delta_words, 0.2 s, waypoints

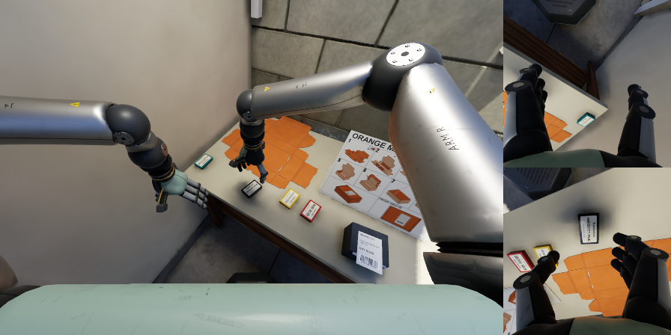R 4 544 403, 1 100 -1, -70 1 71, 83, tips 0 -54 145, 23 47 146, 0 47 146, -23 47 146. L -232 511 263, 1 100 -1, -100 1 -2, 126, tips 0 76 145, 23 -74 147, 0 -74 147, -23 -74 147. Base. Head 0 52. Camera 1493, 0 79 62, 100 0 0

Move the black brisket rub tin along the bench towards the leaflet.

R right 2 down 44 near 2 cw 2 close 1t500502499i500502500m500502500r500502500 L right 0 B500500500
